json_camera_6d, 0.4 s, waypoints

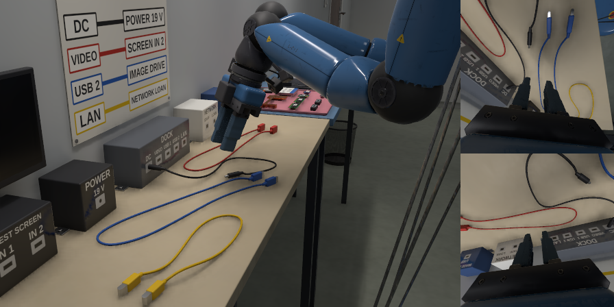R 11 -107 1134, -35 83 44, -40 29 -87, 22. L -13 -25 948, -34 90 28, 48 42 -77, 30. Base. Camera 389, 0 -95 -33
{"right": {"position": [0.011, -0.107, 1.134], "rotation": [0.848, 0.479, -0.227, -0.399, 0.295, -0.868], "gripper": 0.022}, "left": {"position": [-0.013, -0.025, 0.948], "rotation": [0.813, 0.125, 0.569, 0.476, 0.421, -0.772], "gripper": 0.030}, "base": [0.000, 0.000, 0.000]}

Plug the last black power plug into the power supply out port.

{"right": {"position": [0.096, -0.151, 1.225], "rotation": [0.831, 0.492, -0.262, -0.440, 0.292, -0.849], "gripper": 0.022}, "left": {"position": [0.018, -0.021, 1.040], "rotation": [0.598, 0.142, 0.789, 0.761, 0.208, -0.615], "gripper": 0.030}, "base": [0.000, 0.000, 0.000]}
